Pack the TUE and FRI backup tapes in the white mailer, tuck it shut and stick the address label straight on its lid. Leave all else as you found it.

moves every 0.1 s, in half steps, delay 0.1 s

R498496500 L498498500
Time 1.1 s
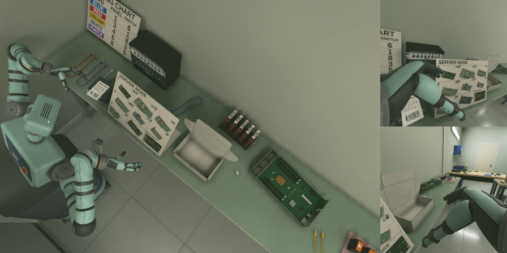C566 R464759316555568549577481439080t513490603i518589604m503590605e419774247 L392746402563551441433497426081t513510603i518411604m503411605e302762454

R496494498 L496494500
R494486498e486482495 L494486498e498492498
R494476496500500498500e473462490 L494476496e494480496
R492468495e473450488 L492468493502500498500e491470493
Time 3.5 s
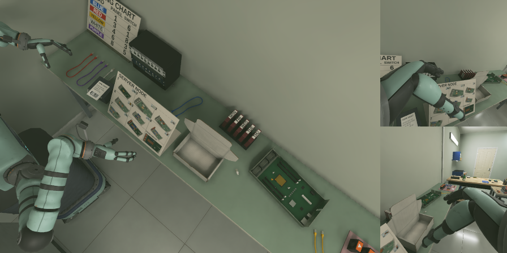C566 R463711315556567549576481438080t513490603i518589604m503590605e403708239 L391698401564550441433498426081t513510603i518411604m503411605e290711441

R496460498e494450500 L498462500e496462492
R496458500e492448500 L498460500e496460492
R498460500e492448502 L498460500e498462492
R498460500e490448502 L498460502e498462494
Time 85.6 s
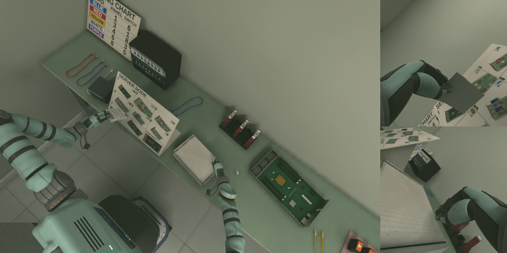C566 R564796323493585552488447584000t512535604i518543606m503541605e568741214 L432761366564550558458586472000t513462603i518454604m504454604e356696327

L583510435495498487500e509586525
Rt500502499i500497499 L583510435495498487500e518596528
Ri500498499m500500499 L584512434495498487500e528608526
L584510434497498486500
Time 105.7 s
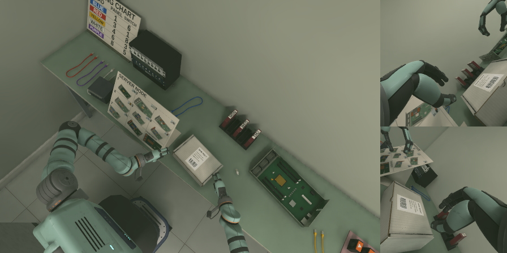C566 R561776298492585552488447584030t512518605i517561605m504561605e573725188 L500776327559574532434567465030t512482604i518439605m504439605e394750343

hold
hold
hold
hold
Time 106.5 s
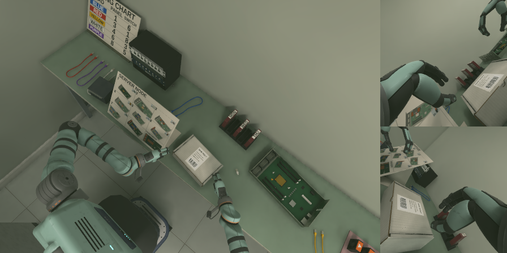C566 R561776298492585552488447584030t512518605i517561605m504561605e573725188 L500776327559574532434567465030t512482604i518439605m504439605e394750343

done
